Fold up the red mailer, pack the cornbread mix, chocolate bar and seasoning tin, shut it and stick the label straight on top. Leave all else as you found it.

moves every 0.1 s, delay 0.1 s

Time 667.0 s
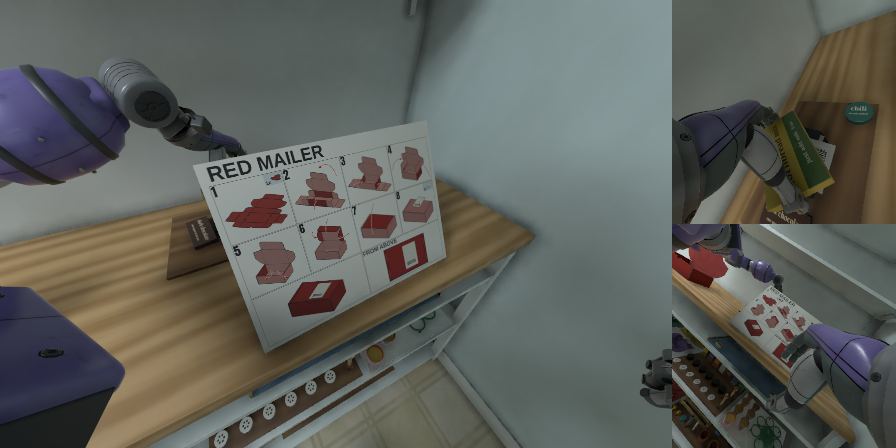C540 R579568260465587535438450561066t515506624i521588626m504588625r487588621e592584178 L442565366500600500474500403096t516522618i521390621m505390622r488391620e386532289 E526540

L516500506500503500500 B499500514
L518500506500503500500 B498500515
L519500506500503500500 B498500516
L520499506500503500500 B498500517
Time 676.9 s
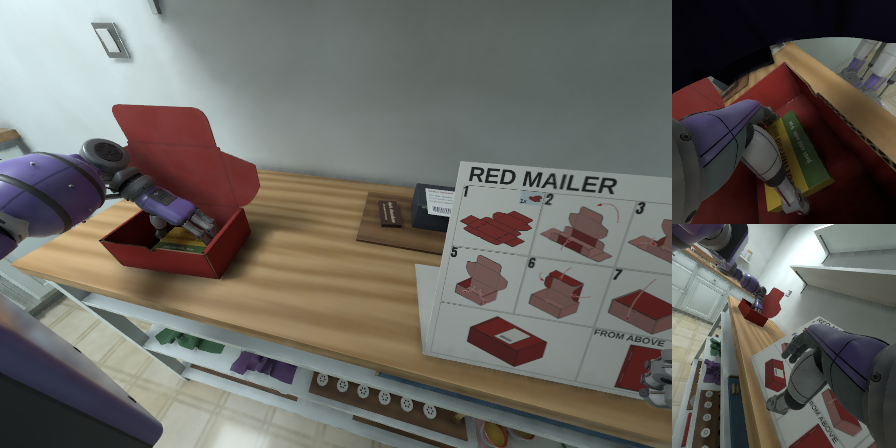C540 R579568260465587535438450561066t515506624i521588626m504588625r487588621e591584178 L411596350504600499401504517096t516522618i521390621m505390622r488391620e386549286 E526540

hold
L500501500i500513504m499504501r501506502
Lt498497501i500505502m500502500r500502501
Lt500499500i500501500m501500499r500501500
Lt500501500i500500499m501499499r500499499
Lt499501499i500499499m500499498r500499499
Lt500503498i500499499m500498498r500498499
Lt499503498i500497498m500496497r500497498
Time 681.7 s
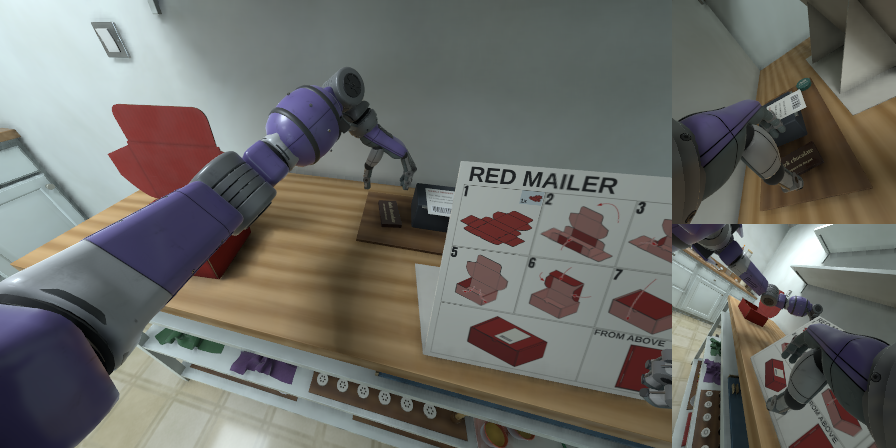C540 R579568260465587535438450561066t515506624i521588626m504588625r487588621e591584178 L530570373503600499400504507074t515496625i521406626m504409625r488409622e463544323 E526540

L498501502t500490500i500509500m500504500
Lt500502500i501500500m500501500
Lm500499500
Li500497499m500498500
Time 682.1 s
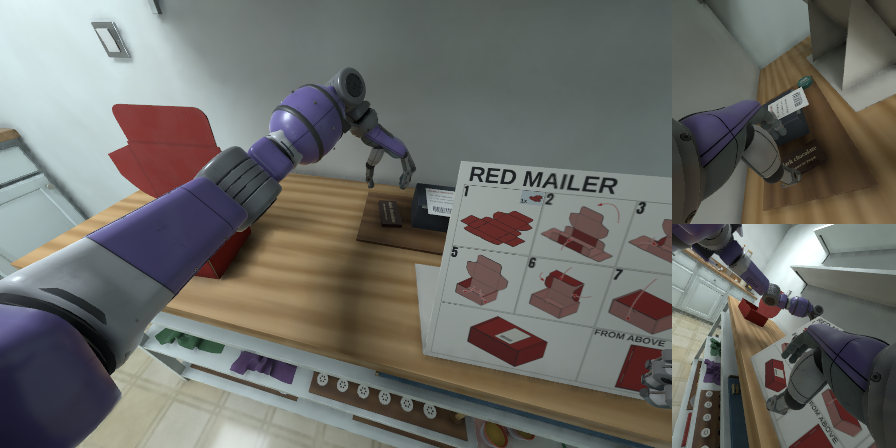C540 R579568260465587535438450561066t515506624i521588626m504588625r487588621e592584178 L530571375504600500400504507060t515489625i521414626m504413625r488410622e464544323 E526540

L504507501t500505499i500498499m500497500r500499500
L512519504500501500500
L515530504t500502500i500498500
L513533503r500499500
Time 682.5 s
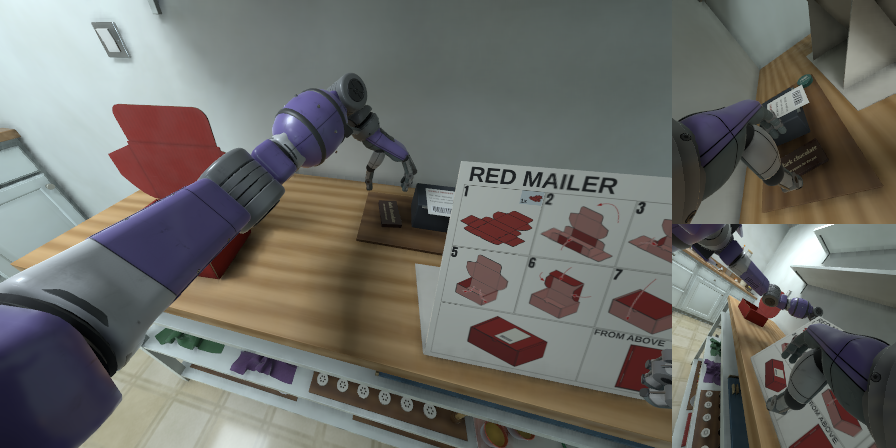C540 R579568260465587535438450561066t515506624i521588626m504588625r487588621e592584178 L532574375504600500400504507072t515497624i521410625m504410625r488409622e466544323 E526540

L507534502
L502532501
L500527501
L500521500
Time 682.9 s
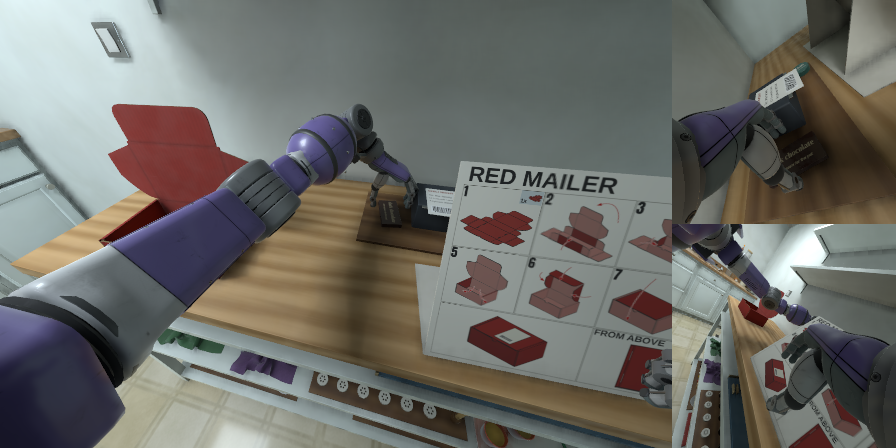C540 R579568260465587535438450561066t515506624i521588626m504588625r487588621e592584178 L536588376504600499400504507074t515498625i521409625m504409625r488408622e471548321 E526540

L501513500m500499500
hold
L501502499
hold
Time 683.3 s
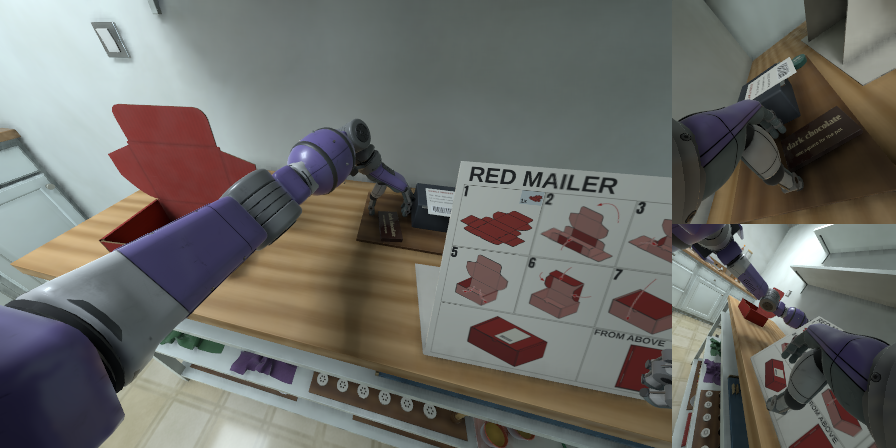C540 R579568260465587535438450561066t515506624i521588626m504588625r487588621e592584178 L536594376504600500400504507074t515498625i521409625m504409625r488408622e471551320 E526540

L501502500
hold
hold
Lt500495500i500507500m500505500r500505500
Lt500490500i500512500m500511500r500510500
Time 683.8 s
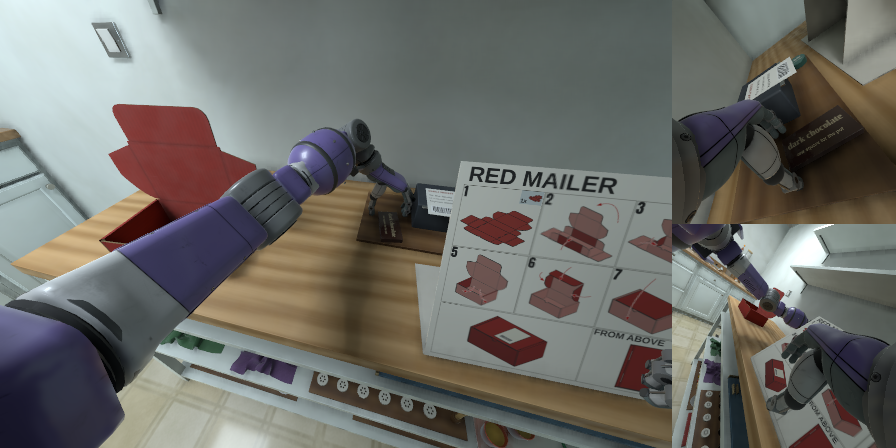C540 R579568260465587535438450561066t515506624i521588626m504588625r487588621e592584178 L536594377504600500400504507074t515498625i521409625m504409625r488408622e471551320 E526540

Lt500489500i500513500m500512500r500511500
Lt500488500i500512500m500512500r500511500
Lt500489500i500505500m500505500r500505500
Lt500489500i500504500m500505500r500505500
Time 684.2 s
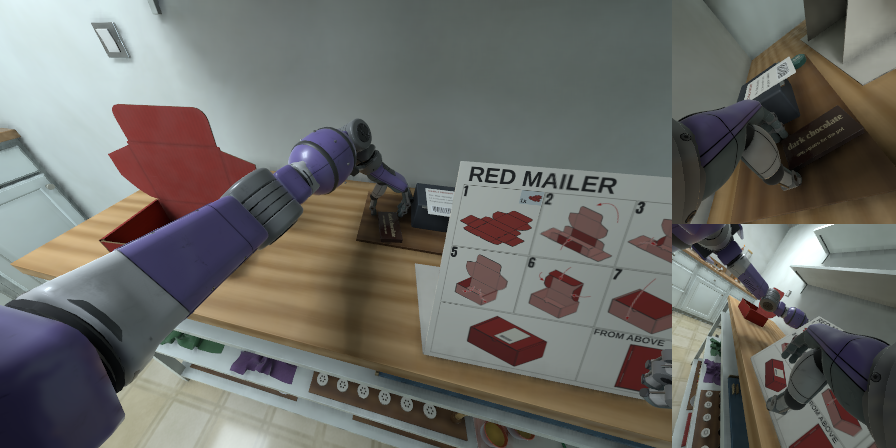C540 R579568260465587535438450561066t515506624i521588626m504588625r487588621e592584178 L536594376503600500400503507055t515492624i521422625m504421625r488420622e472550320 E526540

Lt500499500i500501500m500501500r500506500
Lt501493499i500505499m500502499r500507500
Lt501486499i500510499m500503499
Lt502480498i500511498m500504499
